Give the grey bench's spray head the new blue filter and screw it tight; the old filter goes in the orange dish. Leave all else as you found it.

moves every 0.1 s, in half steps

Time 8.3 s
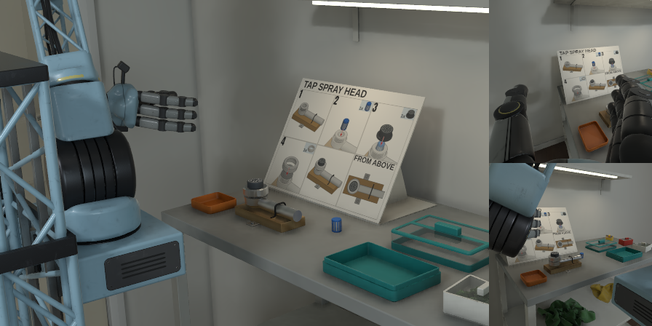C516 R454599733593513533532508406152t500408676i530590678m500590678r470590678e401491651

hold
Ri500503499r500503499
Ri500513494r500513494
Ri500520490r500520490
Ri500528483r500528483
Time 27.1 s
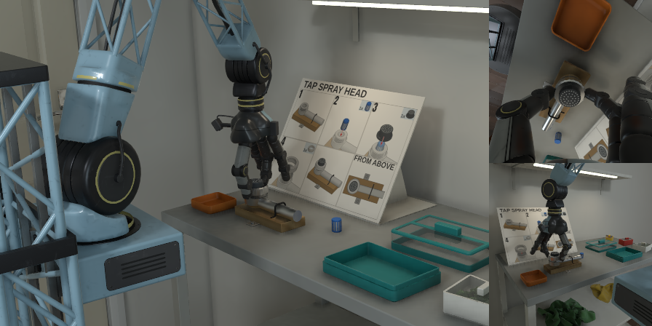C516 R499642703500600500541500591052t500460676i530606671m500536678r470597676e461486635

R500498500500406500500
R502498501499408502500
R502498501499408502500
R500498500500406500500
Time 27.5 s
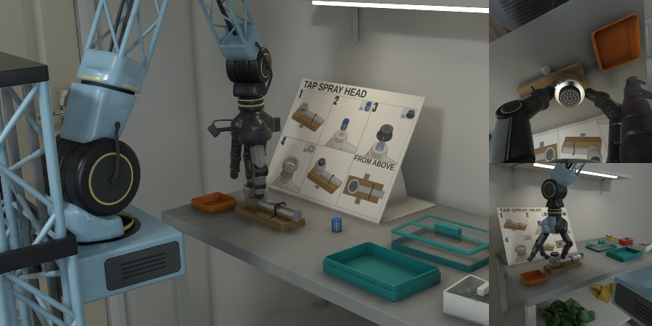C516 R498642703500600500471500596052t500460676i530606671m500536678r470597676e466486632

R500498500500406500500
R500498500500406500500
R500498500500406500500
R500498500500406500500
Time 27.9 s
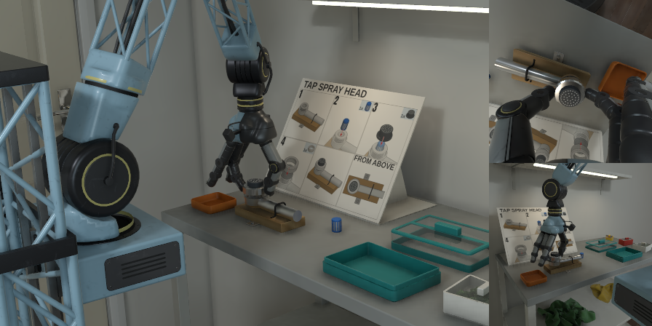C516 R498642702500600500415500553053t500460676i530606671m500536678r470597676e472487628

R500498500500406500500
R500498500500406500500
R500498500500406500500
R500498500500406500500
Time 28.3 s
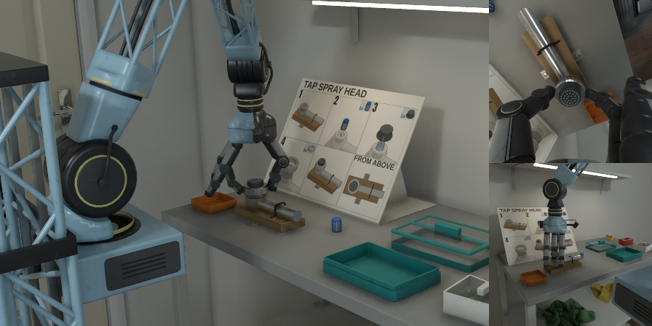C516 R498641702500600500401500483053t500460676i530606671m500536678r470597676e479489624

R500498500500406500500
R500498500500404500500
R500498500500404500500
R500498500500414500500t500506499i500501499m500491498
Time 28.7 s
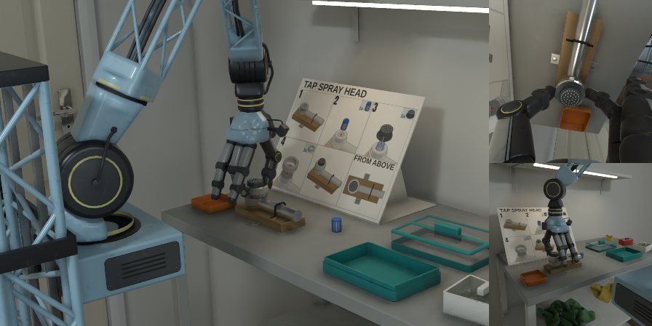C516 R498641702500600500438500422052t500460676i530606671m500536678r470597676e487492619

R500500500500438500500t500501500i500501500m500498500
R500498500500464500500t500499500m500501500
R500498500500486500500i500501499
Rt500499500
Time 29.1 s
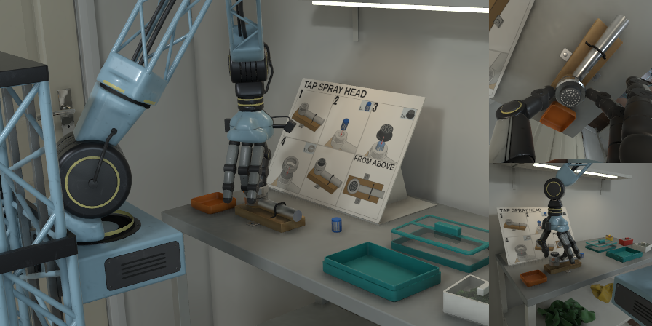C516 R498641702500600500465500406056t500459676i530606672m500538679r470597676e491493617

R501500498500500500500t500499500i500498501m500500499
Rt500495500m500503500
Rt500493500i500509494m500507500r500512493
Rt500495500i500515490m500505500r500520488
Rt500498500i500514490r500520487
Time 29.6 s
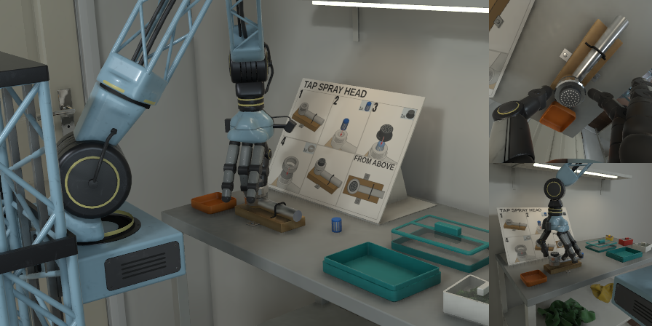C516 R498641702500600500466500406066t500454676i530613667m500543678r470607670e491493617

R500500500500510500500i500509493r500513490
R500500500500532500500t500501500i500505496r500506495
R497500501500556500500i500505496r500509492
R497500501500578500500i500504496
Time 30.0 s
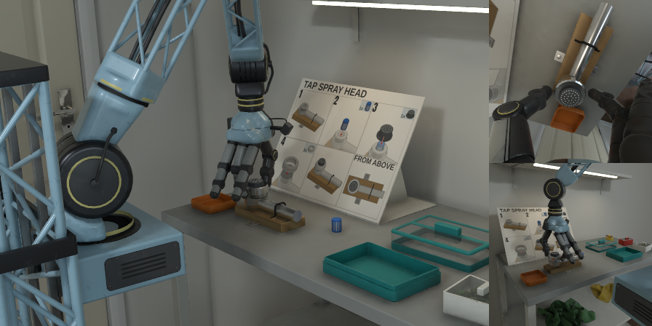C516 R498641702500600500439500421067t500454676i530622660m500544678r470619662e488492619

R500498500500592500500i500503497r500505496
R500498500500596500500r500505496
R499498502500596500500
R499500502500596500500r500502498
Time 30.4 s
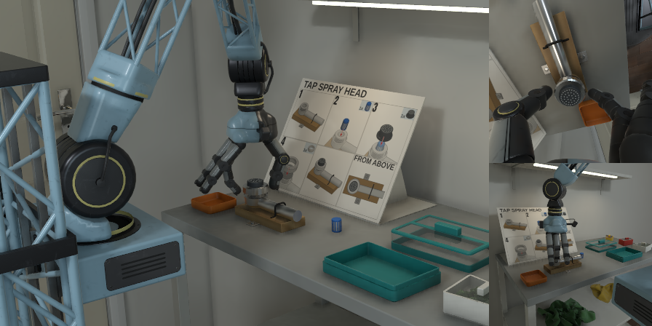C516 R498641703499600500402499483067t500454676i530624657m500544678r470623658e480489623

R500500500500596500500r500502498
R500498500500594500500
R500498500500592500500
R502500501500592500500
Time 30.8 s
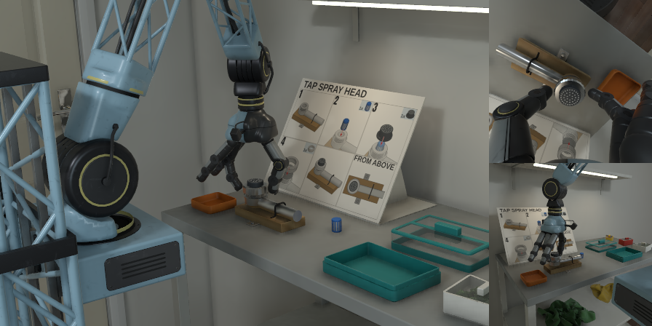C516 R498641703499600500410499544067t500454676i530624657m500544678r470623659e473487627

R502500501498592499500
R500498500498590499500
R499498502500590500500
R500500500501592498500
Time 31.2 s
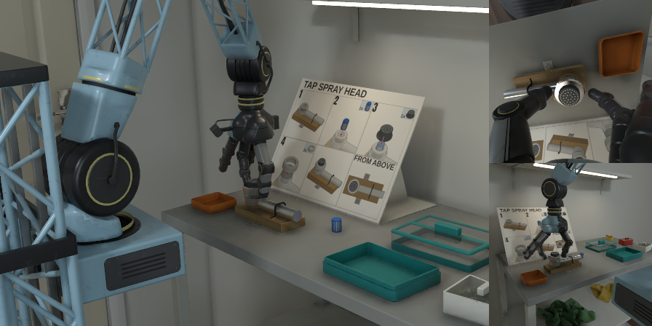C516 R498641703500600500469500595067t500454676i530624657m500544678r470623659e468486631

R503500499501592498500
R500498500500590500500
R501498498500590500500
R503500499500592500500
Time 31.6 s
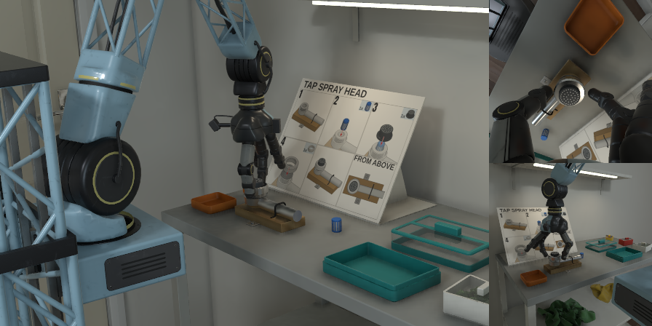C516 R499641703500600500537500593067t500454676i530624657m500544678r470623659e462486634

R500500500500592500500
R500500500500592500500
R500500500500592500500
R501498498500590500500
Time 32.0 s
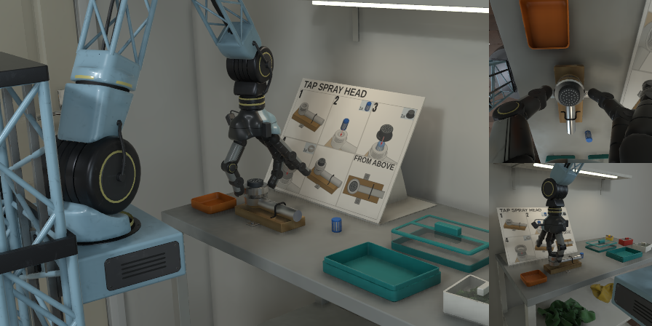C516 R499641703500600500589500546067t500454676i530624657m500544678r470623659e458486637

R501498498500590500500
R501500498500592500500
R498500499500592500500e470502520
R498500499500590500500
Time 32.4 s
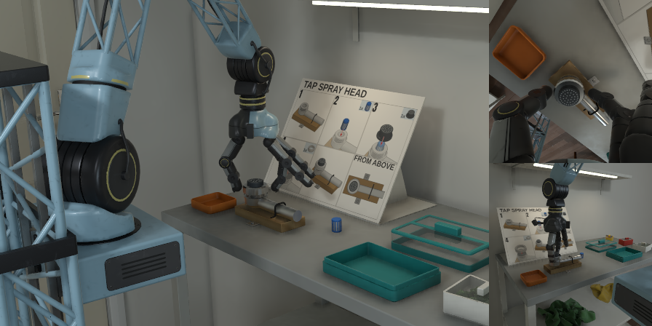C516 R499641702499600500599501486067t500454676i530624657m500544678r470623659e452486640

R498500499498590499500
R501500498498592499500
R500500500500592500500
R498500499500590500500
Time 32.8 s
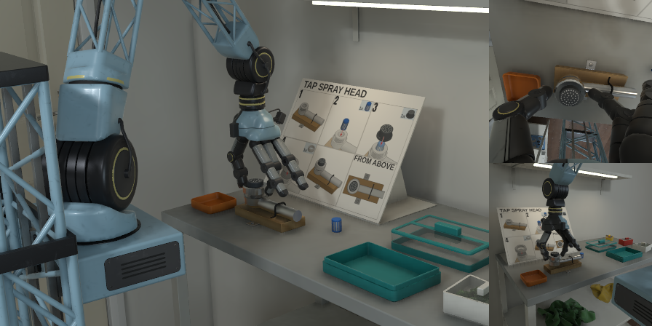C516 R499641702499600500560500420067t500454676i530624657m500544678r470623659e447486644

R499500497500590500500
R498500499498592499500
R498500499498592499500
R500500500500592500500
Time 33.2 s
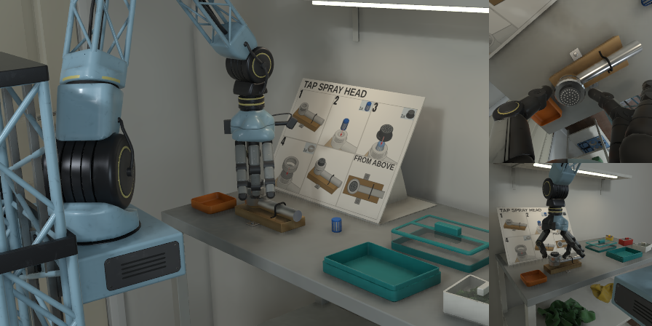C516 R499641702499600500494500400067t500454676i530624657m500544678r470623659e441487648

R500500500500588500500t500502500m500498500r500502498
R500498500500572500500t500505500m500495500
R497500501498554499500t500505500
R498500499498532499500t500505500m500495500
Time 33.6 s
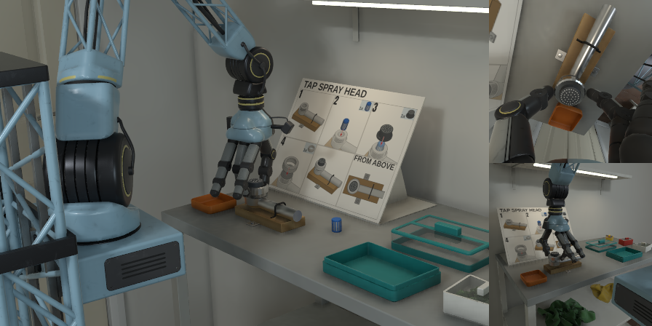C516 R498641702499600500449500414060t500457676i530624657m500540678r470622660e436488651

R500500500500514500500t500505500m500495500
Rt500500499m500495500
R501500498500494500500t500501500m500499500
R501500498500476500500t500505499i500498502m500494499r500502498
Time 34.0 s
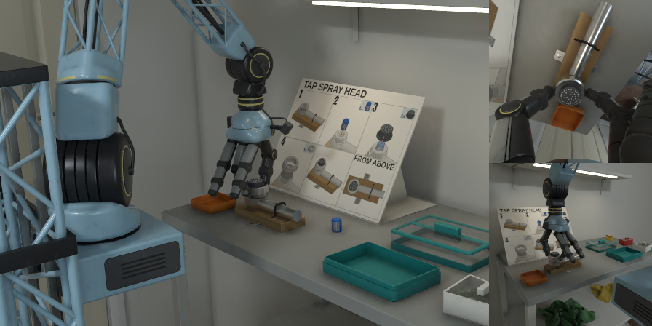C516 R498641702500600500447500415056t500458676i530624657m500538678r470622660e436489651

R503500499500456500500t500510498i500493506m500488497r500498502
R503500499500430500500t500512498m500485496r500494505
R501498498501412498500i500492506r500492507
R501498498500406500500t500511498i500492506m500485497r500491507
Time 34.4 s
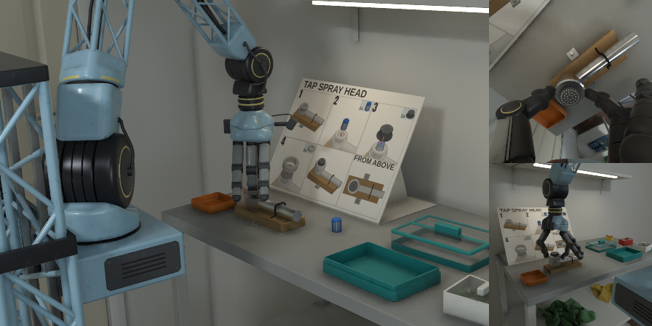C516 R499641702500600500500500400053t500460676i530616664m500536678r470615665e440487648

R503498499500406500500i500492506r500493505
R502498501500406500500i500492505r500495503
R502498501502406501500i500492505
R502498501502406501500i500492505r500496502
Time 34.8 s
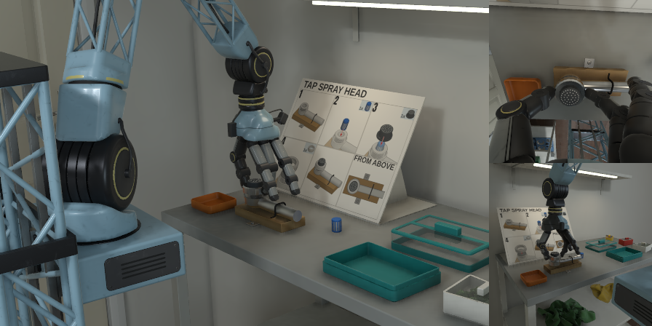C516 R499641702500600500566500425053t500460676i530606670m500536678r470608670e446486644

R502498501500406500500i500492505r500494503
R502498501500406500500i500493504r500493504
R502498501500408500500r500493504
R502498501500410500500
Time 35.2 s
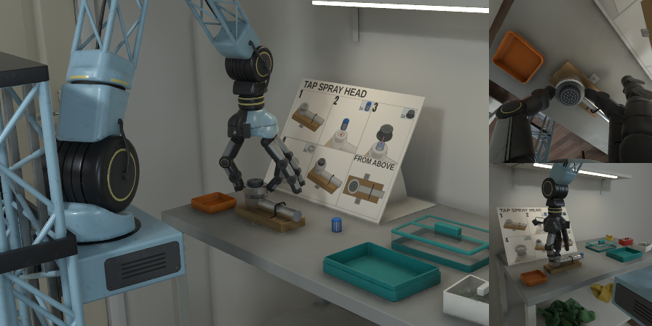C516 R499641702500600500597500478053t500460676i530599675m500536678r470601674e451486641

R502498501500410500500
R502498501502410501500
R502498501502410501500i500498500r500498500
R501498503500410500500
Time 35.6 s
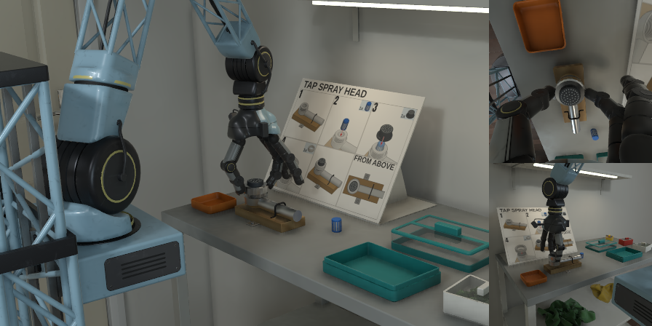C516 R499641702500600500585500552053t500460676i530597675m500536678r470597675e456485637

R501498503500410500500i500498501r500498501
R501498503500410500500i500498501r500498501
R499498502500410500500
R499498502500410500500
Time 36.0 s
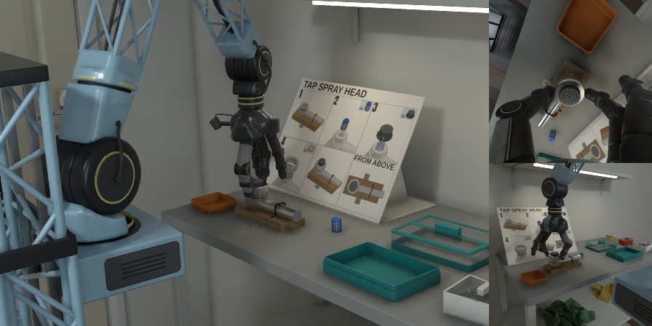C516 R499640703500600500532500595053t500460676i530595676m500536678r470595676e461485634

R500498500499408502500
R500498500499406502500
R500498500500406500500
R500498500500406500500
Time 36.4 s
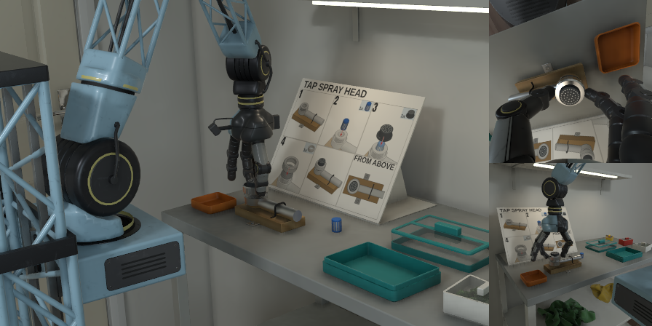C516 R498640703500600500471500596053t500460676i530595676m500536678r470595676e466486631

R500498500500406500500
R500498500500406500500
R500498500500406500500
R500498500500406500500
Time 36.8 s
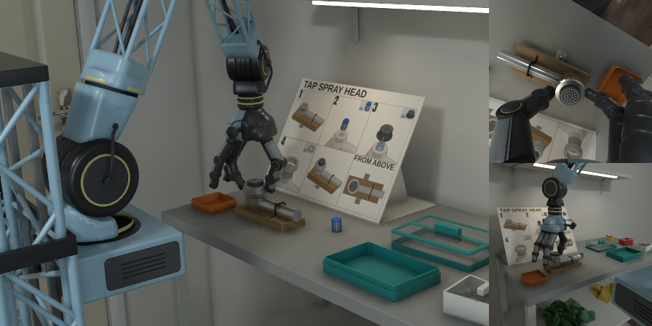C516 R498640703500600500410500544053t500460676i530595676m500536678r470595676e471487627

R500498500500406500500
R500498500500406500500
R500498500500406500500
R500498500500406500500
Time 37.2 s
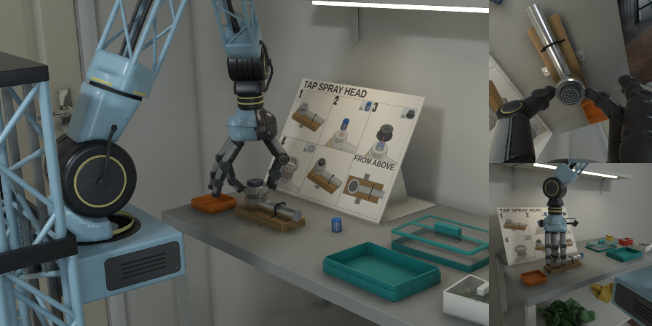C516 R498640702500600500401500483053t500460676i530595676m500536678r470595676e478488623

R501498498500406500500
R501498498500406500500
R501498498500406500500
R501498498500414500500
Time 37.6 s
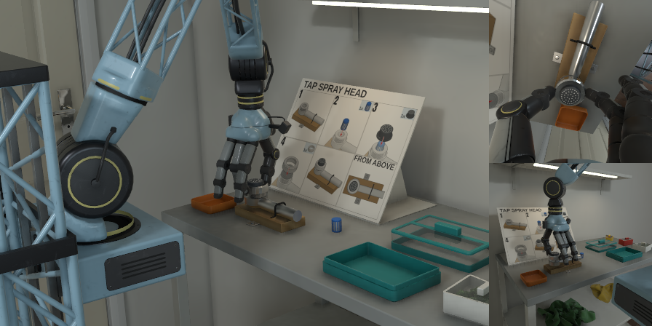C516 R498640702500600500437500422053t500460676i530595676m500536678r470595676e486491619

R500496500500438500500
R500496500500464500500
R500496500500484500500
hold
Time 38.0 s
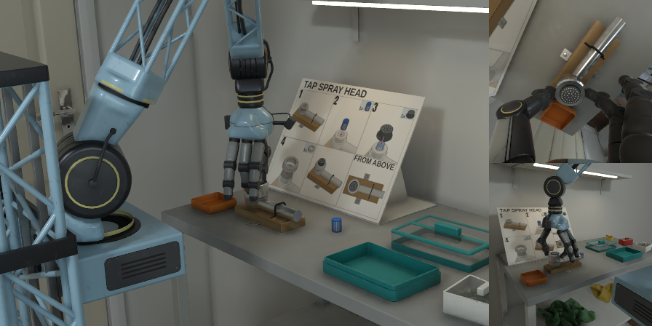C516 R498639702500600500466500406053t500460676i530595676m500536678r470595676e490492616

hold
R500486500
R500472500e494492484
R499466497500502500500e502494475
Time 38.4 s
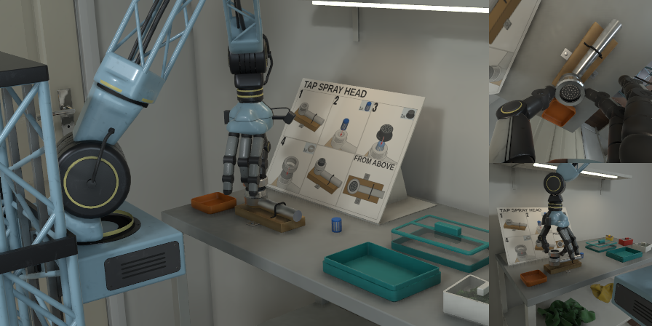C516 R498635702500600500466500406053t500460676i530595676m500536678r470595676e489491615

R501468494500508500500e495492476
R498474475500534500500
R494484454500562500500
R493494440500580500500
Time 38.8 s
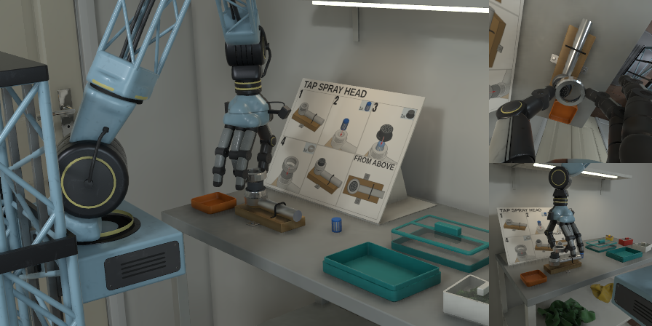C516 R498631697500600500443500418053t500460676i530595676m500536678r470595676e482487610

R495502437500586500500
R495506435500586500500
R493508434499586502500
R493516434499586502500
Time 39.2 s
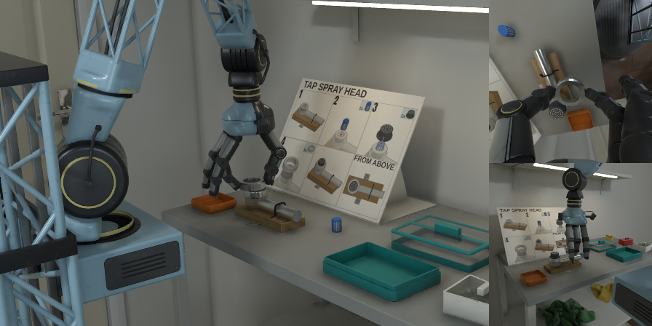C516 R496632681500600500402500478053t500460676i530595676m500536678r470595676e468480606

R494528439500584500500
R495550446500574500500
R497568455500558500500
R498576473497536501500
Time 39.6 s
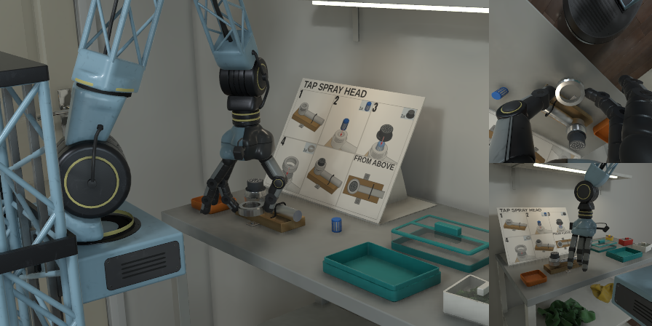C516 R496645670500600501404500529053t500460676i530595676m500536678r470595676e466480608

R497570486498518499500
R500552496
R498532499500500500500t500508499m500488497
R498516499t500503499m500496499
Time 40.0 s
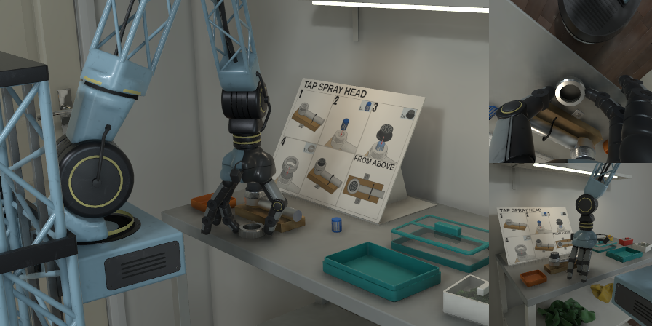C516 R495654669500600500406500533053t500460676i530595676m500536678r470595676e475485615

R500506500t500499500m500501500
hold
Rt500499500m500501500
Rm500502500
Rt500497500m500504501
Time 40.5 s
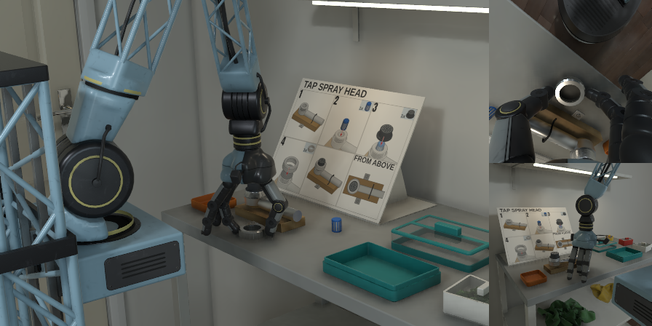C516 R495655669499600500406500533056t500458676i530595676m500538678r470595676e476485615

Rt500493500i500510495m500509501r500510495
Rt500491500i500519490m500511501r500518490
Rt500494500i500523486m500512500r500519489
R498498499t500499500m500510500r500516489
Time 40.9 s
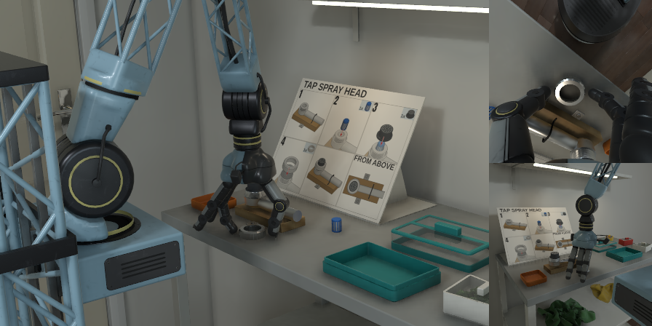C516 R496655669499600500406499533069t500451676i530613667m500544678r470610668e476485615

R498484499m500508500r500513490
R499466502501496498500i500505496m500501500
R499444508501480492500m500497500r500506495
R498434519502460486500t500502500i500508493m500498500
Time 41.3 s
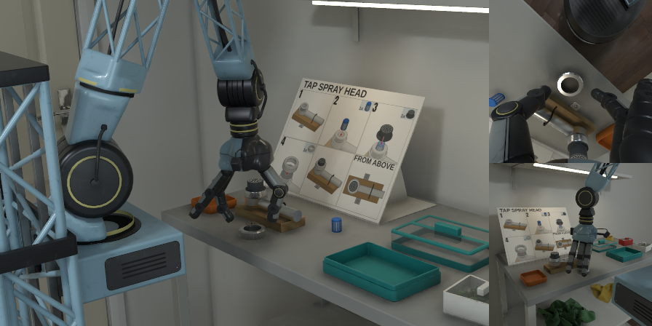C516 R495648670502600501404502527074t500452676i530619662m500550678r470623659e469482611

R494442528502442479500t500505500m500496500
R497458533500428474500t500508500m500493500r500501499
R496472535496424470500t500505500i500502498m500490500
R496480535493424466500t500505500m500489500
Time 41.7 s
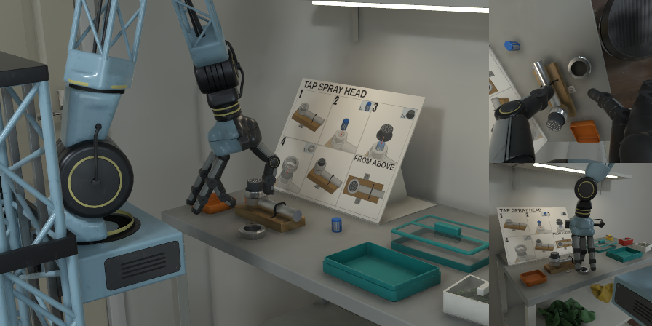C516 R495637678522597507407523470060t500458676i530623658m500541678r470624657e456477608

R496486535490426467500t500505500m500495500
R496488535487430468500t500501500m500499500
R496490535484432467500t500505499i500501499m500495499r500498502
R496492535481434463500t500501500i500502498m500499500r500501500
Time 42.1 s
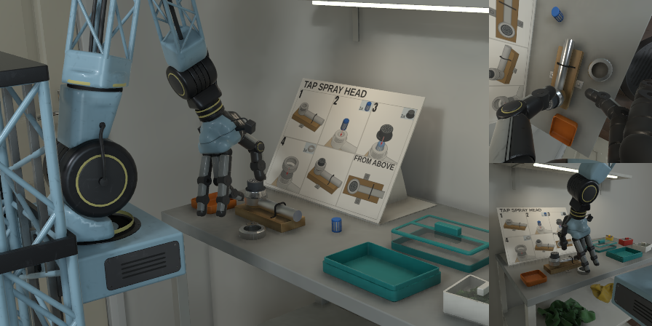C516 R494635685540591513444535425051t500461676i530622660m500536678r470624657e451477612

R496492535477434462500t500502500m500497500r500499500
R496492535473434462500i500504496m500500501r500500499
R495492537467436460500r500501499
R495492537466438457500r500505496
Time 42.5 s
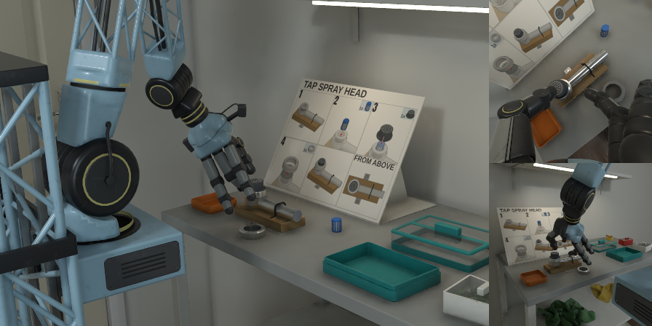C516 R494633693557580519498524403050t500462676i530622660m500535678r470621660e453478619

R496492535465444459500r500505496
R496494531465450461500
R498494525470462468500
R499494517479474478500
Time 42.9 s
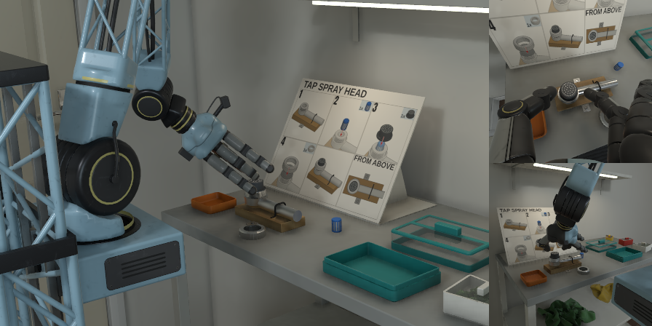C516 R493631700569569523535496406049t500462676i530622660m500535679r470624658e456482628

R499496506489486489500
R499502502498496495500
hold
hold
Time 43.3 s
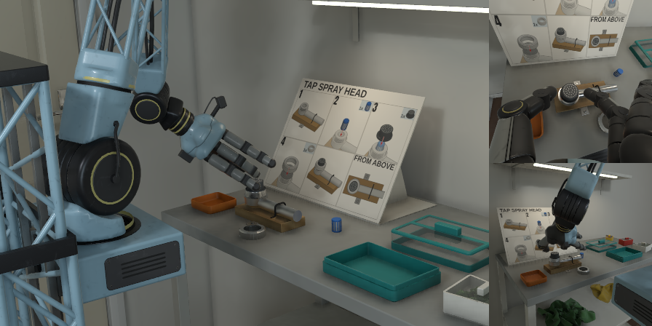C516 R493631701571567524538492408049t500462676i530622660m500535679r470624658e457483631

R501500498
hold
hold
R506514501
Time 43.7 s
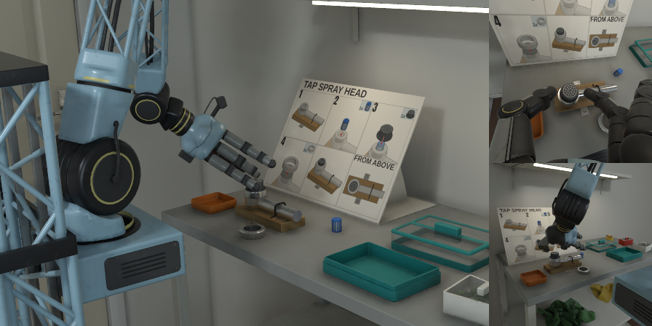C516 R493632700571567524538492408049t500462676i530622660m500535679r470624658e457483631

R512530503t500501500i500503497m500498499r500501499
R515538504t500504500m500494499e540526533
R514532502t500505500m500494500e538524527
R509518499t500505500
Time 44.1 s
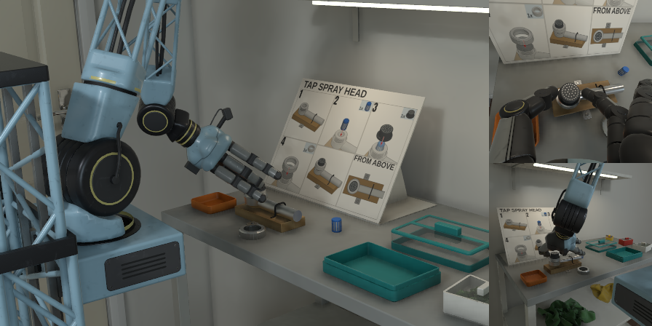C516 R496638701571567524538492408042t500465676i530621660m500531678r470623659e464488637

R502506501t500505500m500496500
Rt500505500m500495500
Rt500505500m500495500
Rt500501500m500499500
Rt500503499i500503498m500495498r500501499
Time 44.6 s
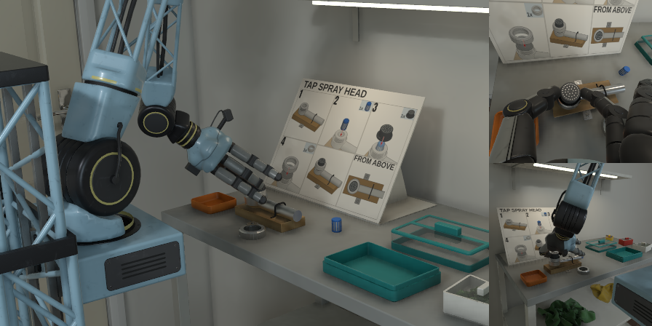C516 R496639701571567524538492408034t500470676i530621660m500528679r470623659e465488638

Rt500505498i500499501m500490496r500497502
Rt500507498i500494505m500487496r500493506
Ri500492506m500489497r500492507
R500486500t500508498i500491507m500489497r500494505
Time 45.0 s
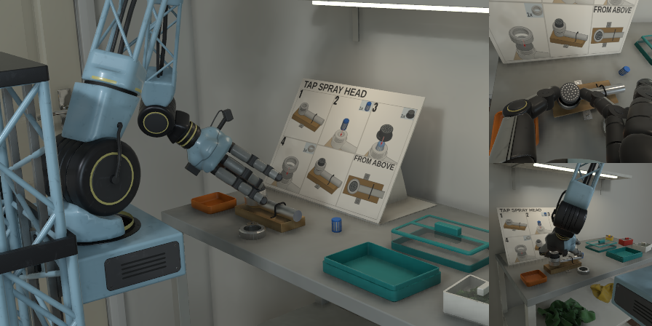C516 R496639701571567524538492408032t500470676i530617664m500526677r470615665e465488638

R501470498i500493505r500495504
R499466478498512504500t500505499i500492505m500493499r500496503
R495472452499528508500
R493482436499540506500t500506499i500494503m500492498
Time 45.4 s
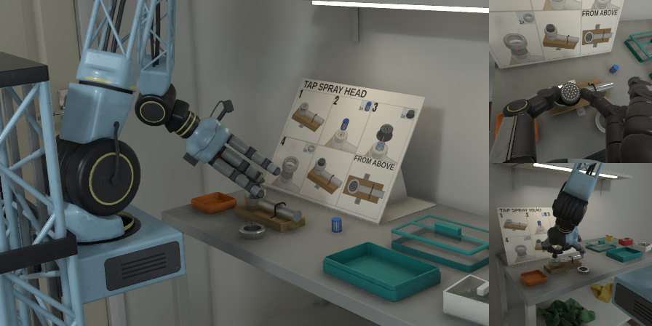C516 R496634698571568519532493406033t500470676i530608670m500526678r470610669e459484631

R492494427498548504500t500506498i500494504m500490497r500499501
R494504423497550503500t500507498i500493504m500489497
R494510423498550499500i500494503
R492528427497546497500t500507498i500498501
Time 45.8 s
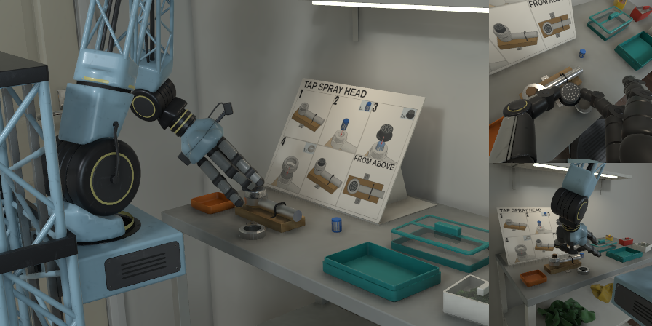C516 R495633679571570491495493400032t500471676i530600675m500526678r470608670e457483631

R494554439496540494500i500498501r500499500
R498568460496528494500i500497501
R499568478497516497500i500498501m500489496r500498501
R498554490i500498501r500495503
